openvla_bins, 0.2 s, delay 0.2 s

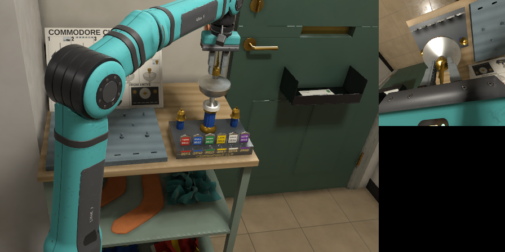R 85 -177 1232, -8 82 57, -99 1 -16, 26. Camera 1590, 8 -82 -57

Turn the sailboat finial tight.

128 128 128 121 196 175 47
